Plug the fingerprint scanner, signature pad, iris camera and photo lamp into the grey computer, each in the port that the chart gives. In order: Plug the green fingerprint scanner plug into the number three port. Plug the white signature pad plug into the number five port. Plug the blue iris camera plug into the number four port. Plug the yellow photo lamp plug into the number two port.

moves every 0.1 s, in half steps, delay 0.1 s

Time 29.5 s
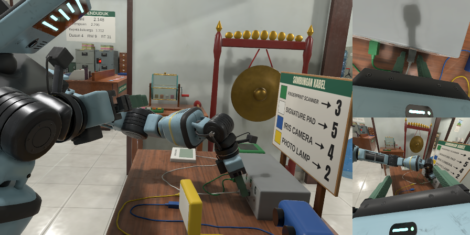C512 R477525378533507594590467471110e421586309 L560596439542591501503500400031e473556480

hold
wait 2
L497482499
L491464499
L470454497
L446460494
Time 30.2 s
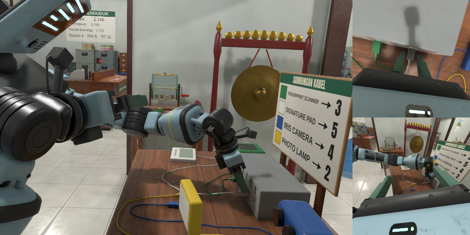C512 R477525378533507594590467471110e421586309 L559591438542591501503500400031e473555480

L424474492501502502500
L408488489501506502500
L402498487501506502500
L400502487501504502500
L400506489499504503500e485518540
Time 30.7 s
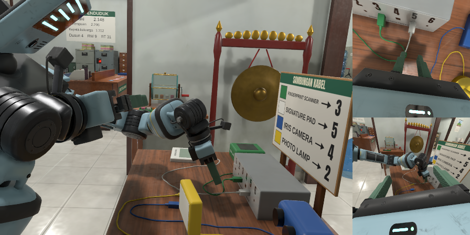C512 R477525378533507594590467471110e421586309 L536585436543590500499500400031e470561493

L400510487499506503500e490500543
L402518489e491498538
L404524488501504502500e489508526
L417528488501504502500e493502523
L432530492e495500516
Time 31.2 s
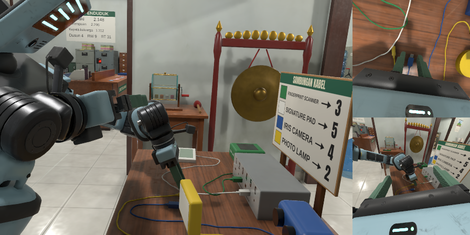C512 R477525378533507594590467471110e421586309 L511589432543590498495500400031e467564503

L452526494
L470518497
L485510498
hold
hold
